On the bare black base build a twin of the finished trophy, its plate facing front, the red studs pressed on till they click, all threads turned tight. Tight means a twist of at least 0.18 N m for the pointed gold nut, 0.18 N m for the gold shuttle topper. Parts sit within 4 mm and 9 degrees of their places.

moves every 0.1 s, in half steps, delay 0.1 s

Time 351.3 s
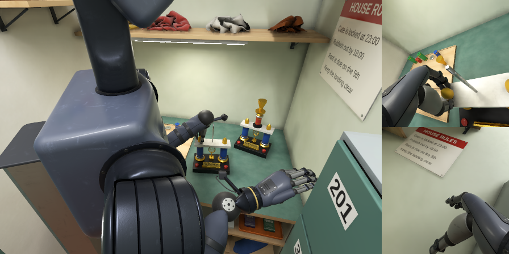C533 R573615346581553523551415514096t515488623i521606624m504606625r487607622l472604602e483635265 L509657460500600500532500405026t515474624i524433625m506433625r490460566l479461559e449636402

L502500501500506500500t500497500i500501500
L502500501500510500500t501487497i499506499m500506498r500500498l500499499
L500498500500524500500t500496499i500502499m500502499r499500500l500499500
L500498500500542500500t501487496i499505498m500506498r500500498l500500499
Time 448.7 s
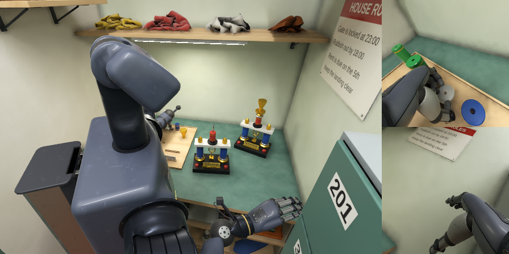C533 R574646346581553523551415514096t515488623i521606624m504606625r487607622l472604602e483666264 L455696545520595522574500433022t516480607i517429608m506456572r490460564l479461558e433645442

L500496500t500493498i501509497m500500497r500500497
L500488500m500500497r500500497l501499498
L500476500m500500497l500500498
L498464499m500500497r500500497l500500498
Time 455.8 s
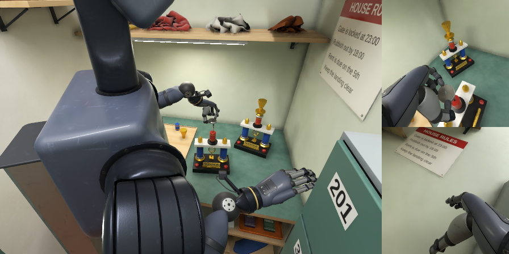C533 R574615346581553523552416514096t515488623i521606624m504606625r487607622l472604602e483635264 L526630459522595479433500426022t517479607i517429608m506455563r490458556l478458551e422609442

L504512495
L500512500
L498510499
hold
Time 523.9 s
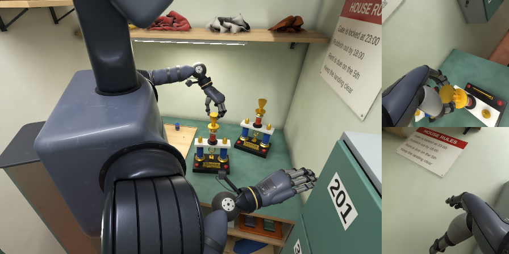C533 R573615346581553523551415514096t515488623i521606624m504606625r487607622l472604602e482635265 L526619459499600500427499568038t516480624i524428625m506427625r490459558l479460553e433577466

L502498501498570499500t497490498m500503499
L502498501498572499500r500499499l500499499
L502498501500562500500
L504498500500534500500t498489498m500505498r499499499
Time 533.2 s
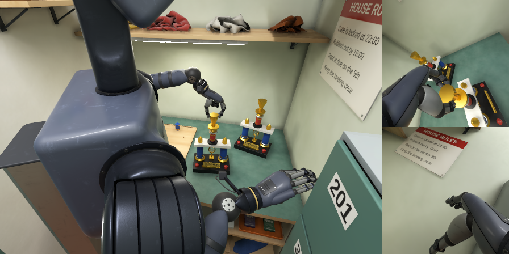C533 R573615346581553523551415514096t515488623i521606624m504606625r487607622l472604602e482635265 L526619458499600500400499506037t516479624i524428625m506427625r490460560l479461554e424580462

L502498501500588500500t499491498i500504499m500504499l500499498
L502498501499566502500i500503499m500503499r500499498
L502500501498552499500t499492498r500499499l500499499
L502498501500546500500t498490498r500499499e531458518
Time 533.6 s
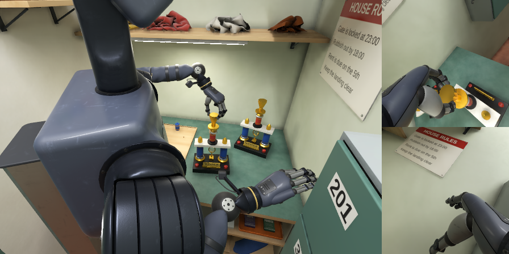C533 R573615346581553523551415514096t515488623i521606624m504606625r487607622l472604602e482635265 L526619459500600500420500560038t517481624i524428625m506427625r490459557l479460552e431570467

L499498502500544500500t498485498i499505500m500505499r500498499l500499499e536492512
L499498502499552502500t499482496i499507499m500507498e548554500
L502498501499562502500
L503498499499566502500t498488498i499506499m500506499
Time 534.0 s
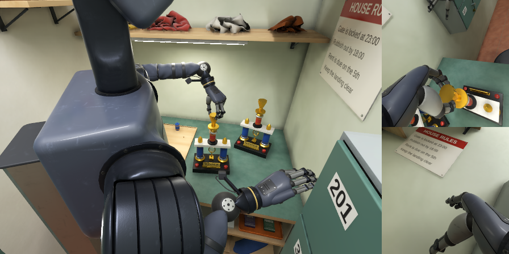C533 R573615346581553523551415514096t515488623i521606624m504606625r487607622l472604602e482635265 L526619459501600500448501585037t517479624i524427625m506427625r490457556l478459551e441577468

L503498499502546501500t498490498i499505499m500505499
L503498499502520501500t498491498
Lt497491498i499504499
Lm500504499
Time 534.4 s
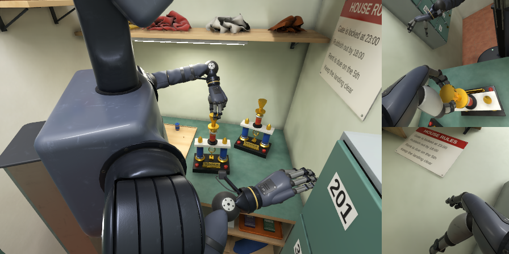C533 R573615346581553523551415514096t515488623i521606624m504606625r487607622l472604602e482635265 L526619459501600500473501596038t517480624i524427625m506427625r490457556l478459551e447581467

Lt497492499i499503500m500503499
L503498499501494503500t499497500i500501500m500501500
L503498499501488503500t500501500i501500500m500499500
L502498501500474500500t500502500i500498500m500498500
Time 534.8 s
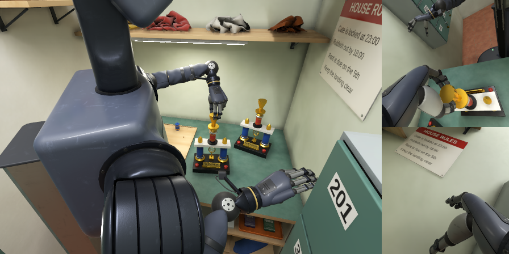C533 R573615346581553523551415514096t515488623i521606624m504606625r487607622l472604602e482635265 L526619459500600500469500595040t517482625i524427625m506426625r490457556l478459551e447581467

L500500500500460500500t500502500i500497500m500497500
L498500499499452502500t500502500i499497500m500497500e451450507
L496500498499452502500
L498498499500452500500t500501500i500499500r500501502l500501501e457462498
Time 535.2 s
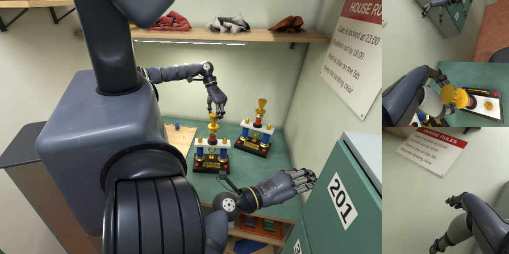C533 R573615346581553523551415514096t515488623i521606624m504606625r487607622l472604602e482636265 L526619459500600500440500580046t517484625i524423625m506423625r490457556l478459551e437571469

L501500498500450500500t499500500l500501503e458514486
L501502498500448500500t498500500r500502506e465558476
L499500502500448500500i500499500r500501504l501501505
L499500502502438501500
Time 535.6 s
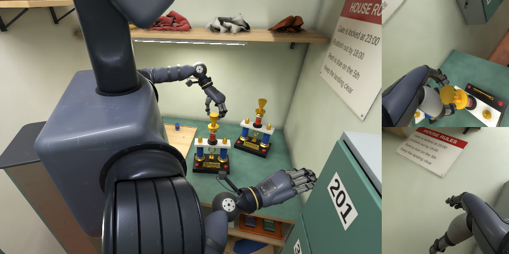C533 R574615346581553523552416514096t515488623i521606624m504606625r487607622l472604602e482635265 L526618459500600499414500551046t516484625i524423625m506423625r490459561l478460555e429578464

L498500499502418501500r500500502l500500503e466538474
L499500497500404500500l500500502e475556467
L501498498500400500500r500500502e494556473
L503498499500416500500r500500502
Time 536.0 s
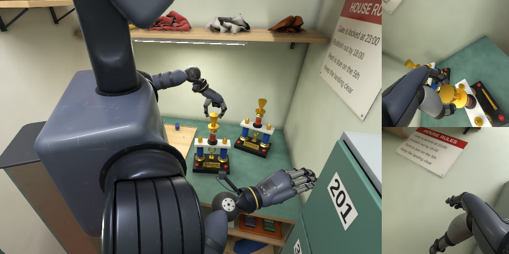C533 R573615346581553523551415514096t515488623i521606624m504606625r487607622l472604602e482635265 L526618459500600500401500487047t515484625i524422625m506423625r490459563l478461558e424588458

L503500499501454498500r500500502l501500501
hold
Lr500500501
hold
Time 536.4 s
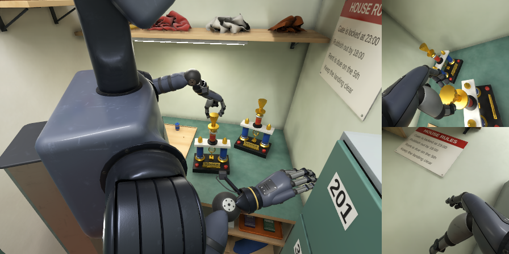C533 R574615346581554523552416514096t515488623i521606624m504606625r487607622l472604602e482635265 L526618459501600500406501467047t515484625i524422625m506423625r490459565l479461559e425590458

hold
L501500498499506502500t500497500i500503500m500503500
L502500501499518502500t500495500i500505500m500505500
L500500500500550500500t500499500i500501500m500501500
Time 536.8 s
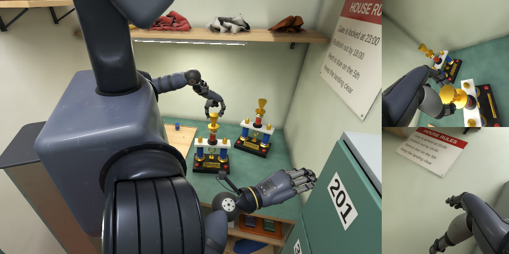C533 R573615346581553523552415514096t515488623i521606624m504606625r487607622l472604602e482635265 L526618459500600500404500473042t516482625i524425625m506425625r490459566l479461559e425589458

L498500499500582500500t500491498i499503499m500503499r500500499
L499500502500598500500t500482497i499507499m500507498r500500497l500500497
L501500503500602500500t501476494i499511498m500511497e533460530
L504498502499592497500t500479495r500500497
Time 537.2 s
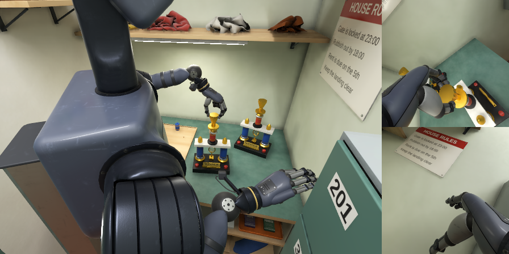C533 R573615346581553523551415514096t515488623i521606624m504606625r487607622l472604602e482635265 L526619459499600500408499539037t517479624i524427625m507426625r491460563l479461557e428583462

L504498502498578499500i499510498m499511497r500500497l501500498
L502498501500572500500t499482496i499508499m499509498l501499498
L502498501500570500500t498485497i499506499m500507498r499500497l500499498e560510512
L502498501500572500500t498487497i499505499m500506498l500500498
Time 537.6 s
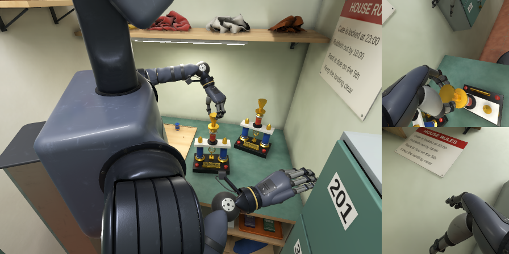C533 R573615346581553523551415514096t515488623i521606624m504606625r487607622l472604602e482635265 L526619459500600500443500582037t517479624i524427625m506426625r490460560l479460554e438578467

L504498500500568500500t498490498i500505499m500506498r500499497l500500498
L503498499500542500500t498492499i500504500m500505499l500499498
L503498499500516500500t497492499r500499498
Lt496492499i499504499r499499499l500499499
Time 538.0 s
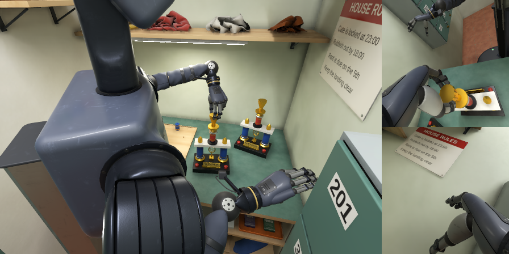C533 R573615346581553523551415514096t515488623i521606624m504606625r487607622l472604602e482635265 L526619459500600500472500596038t517480625i524427626m506426626r490459557l479459552e448583467

Lt496493499i499503499m500504499r499498499
Lt497495499i500501499m500502499r500499500
L503500499500494500500t500498500i500501500m500501500r500501500
L503500499500484500500t501501500i500499501m500499500
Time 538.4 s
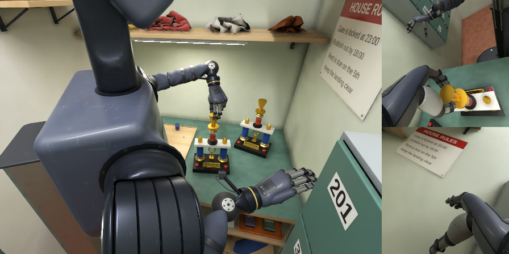C533 R573615346581553523551415514096t515488623i521606624m504606625r487607622l472604602e482635265 L526619459500600500471500596039t517480625i524427625m506426626r490458557l478458552e447583467

L503500499500458500500t500502500i500498501m500498500r500501500
L503500499500434500500t500503500i500497500m500497500e437474498
L498500499499422502500t500503500i500496500m500497500e433496488
L496500498500416500500e436520476
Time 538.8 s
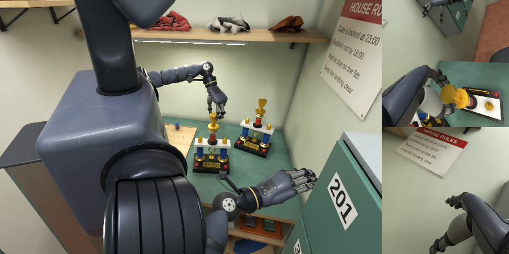C533 R574615346581554523552416514096t515488623i521606624m504606625r487607622l472604602e482635265 L526619459500600500434500575046t517484625i524423626m506423626r490459557l478458551e436580466

L498500499500412500500t500501500i500498500r500500502l500501502
R500500500 L500500500502410501500t499500500l500502504
L501500498502406501500i500501500r500501506l500501503e464534473
L501500498500406500500t499499500r500501504l501502503
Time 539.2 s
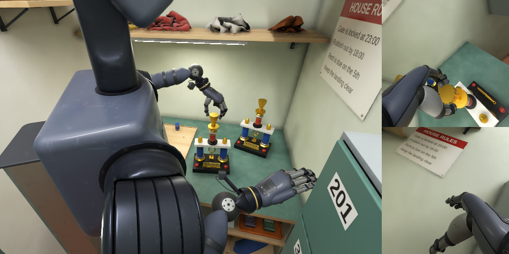C533 R573615346581553523552416514096t515488623i521606624m504606625r487607622l472604602e482635265 L526619459500600500401499517048t516485625i524422626m506422626r490459560l478460555e426587460

L500498500500406500500l501502503
L500500500500406500500t499500500r500500502l501501503
L501500498500404500500r500500502e532510508
L503500499500404500500r500500502
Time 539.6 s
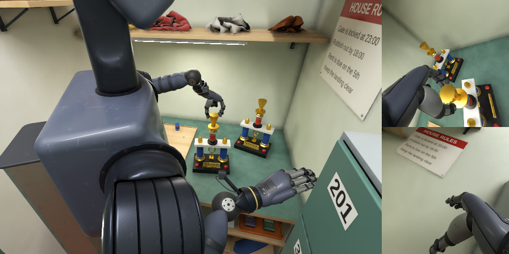C533 R573615346581553523551415514096t515488623i521606624m504606625r487607622l472604602e482635265 L526619459500600499414500449047t515484625i524423626m506422626r490460564l479462558e427590459

L503498499502422501500r500500502l500499501e556492523
L502500501502460501500
L499500502l500500501
hold
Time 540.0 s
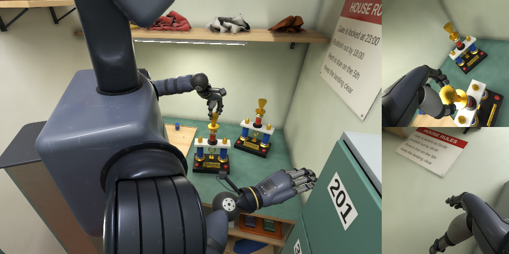C533 R574615346581554523552416514096t515488623i521606624m504606625r487607622l472604602e482635265 L526618459500600500437501422047t515484625i524423626m506422626r490460566l479461559e434590461

hold
hold
Lt500496500i500505500m500504500
Lt500494500i500507500m500506500
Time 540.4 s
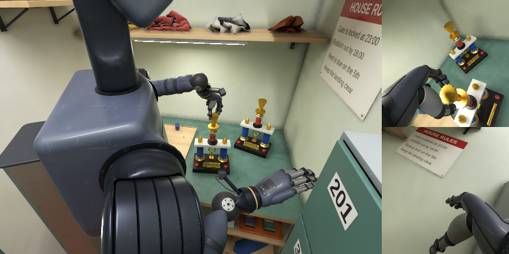C533 R573615346581553523552416514096t515488623i521606624m504606625r487607622l472604602e482635265 L526618459500600500437500422045t515484625i524424626m506423626r490460566l479461559e434589462

Li500506499
Lt500496499m500501499
Lt501487497i499507498m500505498r500499498l500499498
Lt501479495i498511498m500509497r500500497l501500497
Lt502473492i498514496m499512496r500500497l501499497
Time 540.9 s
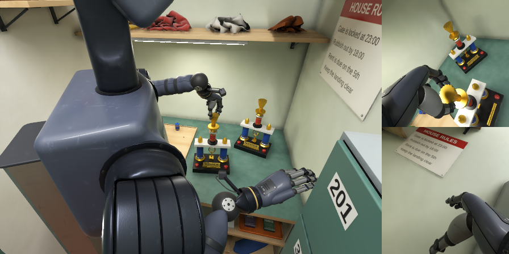C533 R573615346581553523552416514096t515488623i521606624m504606625r487607622l472604602e482635265 L526619459500600500437500422037t515480624i524428625m507427625r490460564l479461558e434590462

Lr500500497l501499497
Lt502473493i498515497m499512497r500500497
Lt502474493i498514497r500500497l500500498
Lt502475494m500511497r500500497l500500498
